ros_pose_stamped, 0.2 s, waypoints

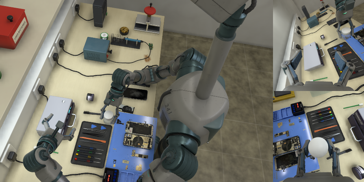R 362 23 107, 10 61 -79, 99 -16 0, 51. L 515 154 231, 4 -88 -48, -91 17 -38, 96. Camera 191 540 1165, 6 -56 -83, -97 -23 9
right_pose: {position: {x: 0.3615, y: 0.0229, z: 0.1069}, orientation: {x: -0.718, y: -0.614, z: -0.249, w: 0.213}}
right_gripper: {position: 0.0511}
left_pose: {position: {x: 0.5151, y: 0.1543, z: 0.2312}, orientation: {x: 0.472, y: -0.718, z: 0.440, w: 0.262}}
left_gripper: {position: 0.0960}

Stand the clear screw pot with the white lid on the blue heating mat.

right_pose: {position: {x: 0.3622, y: 0.0217, z: 0.1071}, orientation: {x: -0.718, y: -0.613, z: -0.249, w: 0.214}}
right_gripper: {position: 0.0415}
left_pose: {position: {x: 0.5152, y: 0.1533, z: 0.2303}, orientation: {x: 0.473, y: -0.718, z: 0.439, w: 0.262}}
